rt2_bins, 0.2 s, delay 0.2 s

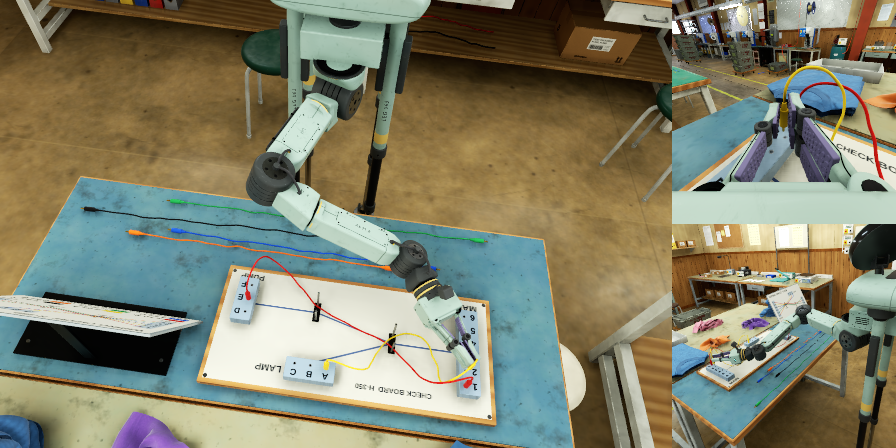R 852 370 894, 81 58 -10, 58 -81 0, 10. Base. Camera 1247 90 1860, -58 -3 -82, -14 99 5

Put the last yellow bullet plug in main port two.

0 128 128 125 126 131 128 255 128 128 128
